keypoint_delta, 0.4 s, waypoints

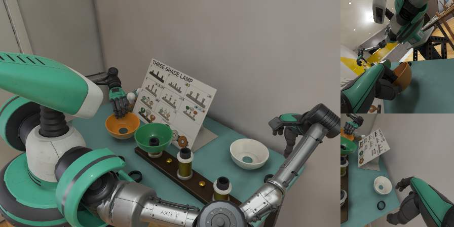R 327 551 636, 0 99 15, 0 -15 99, 72, tips 15 3 124, 24 90 126, 6 90 125, -10 40 66, -21 39 59. L -256 750 1067, 17 87 -46, -21 49 85, 0, tips 16 -42 123, 20 -55 125, 4 -53 125, -12 -57 121, -27 -66 109. Base. Camera 823, -1 57 82, 100 1 0

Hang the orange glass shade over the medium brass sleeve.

R500500499500500497500499505i500500500m500500500r500500499l500500500 L525427474505496493506495494t505464478i499526486m500511494r500504498l500502500 B500500500
